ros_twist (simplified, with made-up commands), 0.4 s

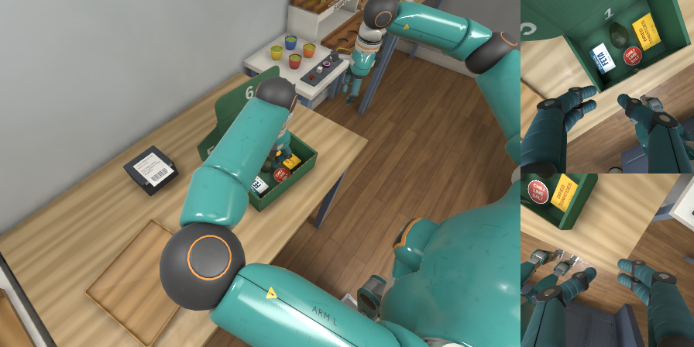R 530 -259 1050, 3 -1 -100, 61 -79 3, 30, tips 0 -24 145, 12 23 147, -12 22 146. L 520 91 1029, 12 -2 -99, -54 -84 -5, 29, tips 0 23 145, 12 -23 146, -12 -23 147. Base. Camera 240 357 1564, 42 -37 -83, -67 -74 -1

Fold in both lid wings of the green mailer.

right_twist: {linear: {x: 0.205, y: 0.151, z: 0.049}, angular: {x: 0.13, y: -0.33, z: 1.27}}
right_gripper: {position: 0.030}
right_thumb: {thumb_x: 0.000, thumb_y: 0.000, thumb_z: 0.000}
right_index: {index_x: 0.000, index_y: 0.000, index_z: 0.000}
right_middle: {middle_x: 0.000, middle_y: 0.000, middle_z: 0.000}
left_twist: {linear: {x: 0.126, y: 0.222, z: 0.075}, angular: {x: 0.02, y: 0.07, z: -0.72}}
left_gripper: {position: 0.030}
left_thumb: {thumb_x: 0.000, thumb_y: 0.000, thumb_z: 0.000}
left_index: {index_x: 0.000, index_y: 0.000, index_z: 0.000}
left_middle: {middle_x: 0.000, middle_y: 0.000, middle_z: 0.000}
cmd_vel: {linear: {x: 0.000, y: 0.000}, angular: {z: 0.000}}
